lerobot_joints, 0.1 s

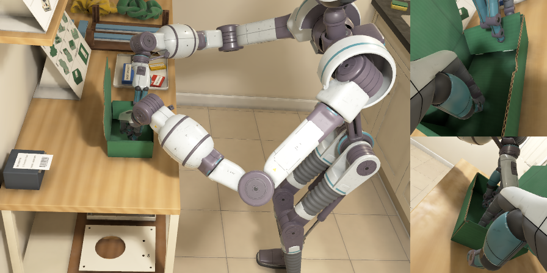R joints 68 38 -46 87 92 -72 -54, 734 -121 58, 2 14 -99, 10 98 15, 31, tips 21 23 153, 21 93 155, 9 54 93. L joints 59 24 -35 92 51 -74 -15, 765 56 23, 0 -1 -100, -63 77 -1, 0, tips 17 -52 152, 26 -62 154, 9 -56 79. Torso joints 496. Base. Camera 722 1583 1246, -12 -78 -61, -99 7 11
{"right_j1.pos": 68.3, "right_j2.pos": 37.9, "right_j3.pos": -46.3, "right_j4.pos": 87.4, "right_j5.pos": 91.9, "right_j6.pos": -71.6, "right_j7.pos": -53.6, "right_grip.pos": 26, "right_thumb_x.pos": 21.4, "right_thumb_y.pos": 22.6, "right_thumb_z.pos": 152.8, "right_index_x.pos": 21.5, "right_index_y.pos": 93.1, "right_index_z.pos": 154.7, "right_middle_x.pos": 8.8, "right_middle_y.pos": 54.1, "right_middle_z.pos": 93.0, "left_j1.pos": 59.1, "left_j2.pos": 23.9, "left_j3.pos": -35.3, "left_j4.pos": 92.3, "left_j5.pos": 50.9, "left_j6.pos": -74.5, "left_j7.pos": -14.6, "left_grip.pos": 0, "left_thumb_x.pos": 17.2, "left_thumb_y.pos": -52.0, "left_thumb_z.pos": 152.3, "left_index_x.pos": 25.9, "left_index_y.pos": -62.1, "left_index_z.pos": 154.3, "left_middle_x.pos": 8.9, "left_middle_y.pos": -55.6, "left_middle_z.pos": 78.8, "t1.pos": 496.1, "forward.pos": 0.0, "left.pos": 0.0, "turn_left.pos": 0.0}

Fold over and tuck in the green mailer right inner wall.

{"right_j1.pos": 70.8, "right_j2.pos": 35.9, "right_j3.pos": -47.7, "right_j4.pos": 83.8, "right_j5.pos": 92.5, "right_j6.pos": -75.7, "right_j7.pos": -57.3, "right_grip.pos": 25, "right_thumb_x.pos": 21.4, "right_thumb_y.pos": 22.6, "right_thumb_z.pos": 152.8, "right_index_x.pos": 21.2, "right_index_y.pos": 91.0, "right_index_z.pos": 154.4, "right_middle_x.pos": 8.8, "right_middle_y.pos": 54.9, "right_middle_z.pos": 92.7, "left_j1.pos": 58.7, "left_j2.pos": 23.7, "left_j3.pos": -35.8, "left_j4.pos": 91.1, "left_j5.pos": 50.7, "left_j6.pos": -73.8, "left_j7.pos": -15.5, "left_grip.pos": 0, "left_thumb_x.pos": 25.9, "left_thumb_y.pos": -86.4, "left_thumb_z.pos": 135.7, "left_index_x.pos": 31.8, "left_index_y.pos": -29.7, "left_index_z.pos": 136.5, "left_middle_x.pos": 8.9, "left_middle_y.pos": -55.6, "left_middle_z.pos": 78.7, "t1.pos": 494.8, "forward.pos": 0.0, "left.pos": 0.1, "turn_left.pos": 0.0}
